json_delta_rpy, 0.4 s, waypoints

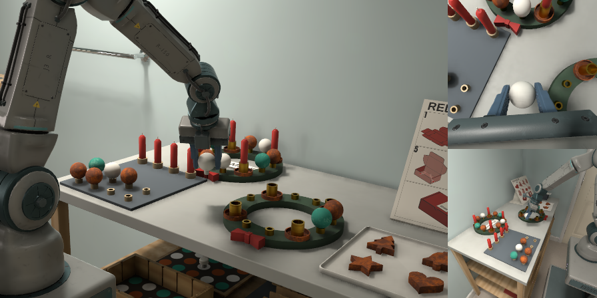R 522 -68 104, 35 17 -92, 46 -89 1, 42. Base. Camera -449 -787 491, 79 55 -28, 58 -82 3

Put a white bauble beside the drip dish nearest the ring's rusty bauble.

{"arm": {"position": {"x": 71.5, "y": -130.4, "z": -5.7}, "rotation": {"roll": 0.0, "pitch": -0.6, "yaw": -9.2}, "grip": 0.34}}
